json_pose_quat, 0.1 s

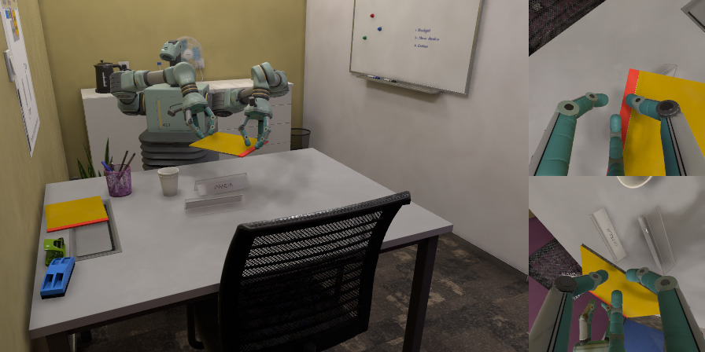R 562 218 227, 45 34 -83, -80 56 -21, 30, tips 0 -23 146, 21 11 146, -20 11 147. L 662 407 223, 49 -9 -86, 23 -95 23, 30, tips 0 23 147, 20 -11 147, -19 -13 147. Base. Camera 2011 497 625, -93 -4 -36, -4 100 0
{"right": {"position": [0.562, 0.218, 0.227], "rotation": [0.292, -0.469, 0.832, 0.039], "gripper": 0.030, "thumb": [0.000, -0.023, 0.146], "index": [0.021, 0.011, 0.146], "middle": [-0.020, 0.011, 0.147]}, "left": {"position": [0.662, 0.407, 0.223], "rotation": [0.083, 0.955, 0.142, 0.246], "gripper": 0.030, "thumb": [0.000, 0.023, 0.147], "index": [0.020, -0.011, 0.147], "middle": [-0.019, -0.013, 0.147]}, "base": [0.000, 0.000, 0.000]}

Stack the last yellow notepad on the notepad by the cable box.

{"right": {"position": [0.561, 0.224, 0.227], "rotation": [0.299, -0.464, 0.832, 0.045], "gripper": 0.015, "thumb": [0.000, -0.023, 0.147], "index": [-0.005, 0.014, 0.137], "middle": [-0.020, 0.012, 0.147]}, "left": {"position": [0.659, 0.400, 0.225], "rotation": [0.093, 0.955, 0.147, 0.241], "gripper": 0.039, "index": [0.020, -0.012, 0.147], "middle": [-0.039, 0.011, 0.143]}, "base": [-0.001, -0.024, -0.096]}
